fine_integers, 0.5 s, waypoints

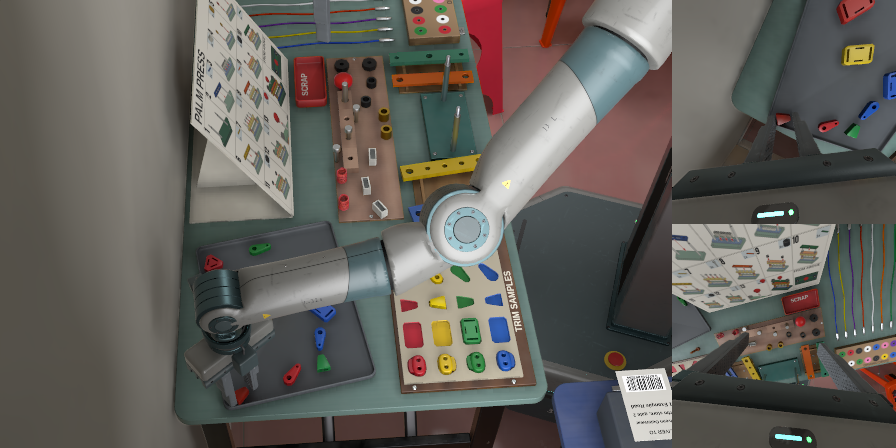R 596 85 977, 0 0 -100, 0 -100 0, 128. L 539 737 750, 0 0 -100, -49 -87 0, 31. Camera 170 1288 2029, 21 -57 -80, -95 -32 -2
59648,8529,97691,31398,-11,-38,12800,53882,73726,75017,-30387,7918,-26,3136

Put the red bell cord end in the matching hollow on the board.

59671,8571,97667,31397,-15,-32,12800,53884,73725,74617,-30406,7812,61,3137
